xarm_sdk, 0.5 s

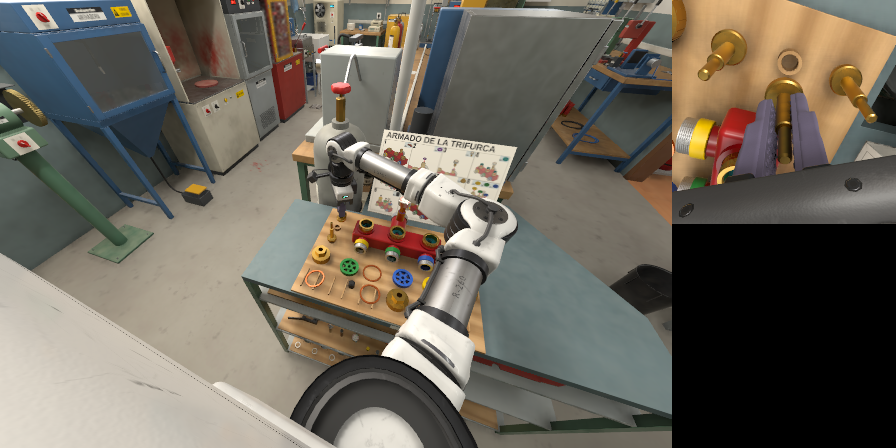R 748 234 102, 1 -1 -100, 83 56 0, 12. Base. Camera 244 32 607, 63 28 -72, 40 -92 0
arm.set_servo_cartesian([748.4, 234.1, 101.9, 179.8, 0.5, 124.2])
arm.set_gripper_position(95)
base.move(0.0, 0.0, 0.0)

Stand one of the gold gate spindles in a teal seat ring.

arm.set_servo_cartesian([742.9, 161.0, 147.4, 180.6, 0.0, 172.5])
arm.set_gripper_position(63)
base.move(-0.1, -0.3, 0.0)
